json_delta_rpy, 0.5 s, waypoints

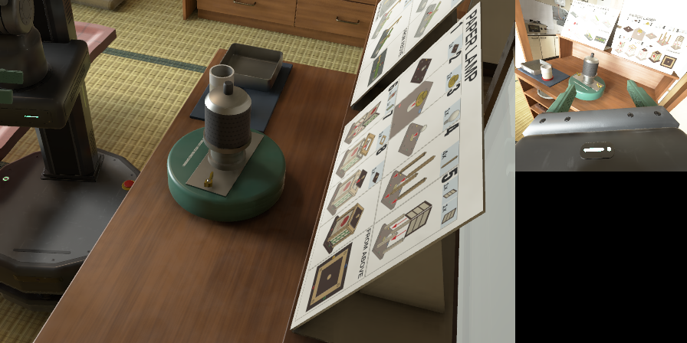R 513 195 289, -17 98 -14, 93 20 30, 96. Camera 1293 582 849, -74 2 -68, -2 100 5

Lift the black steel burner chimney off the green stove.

{"arm": {"position": {"x": -79.5, "y": 185.1, "z": 12.5}, "rotation": {"roll": -24.8, "pitch": 5.5, "yaw": -19.7}, "grip": 0.42}}
